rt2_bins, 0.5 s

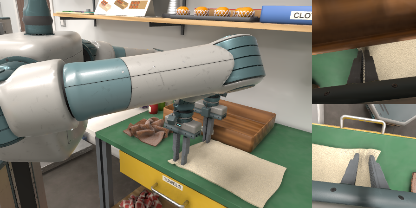R 439 158 16, 0 0 -100, -75 66 0, 25. L 572 312 16, 0 0 -100, 75 -67 0, 4. Base. Camera 324 -604 529, 2 93 -36, 100 -1 3

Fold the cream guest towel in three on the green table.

0 132 125 128 128 129 128 238 128 128 128 128 128 128 247 128 128 128
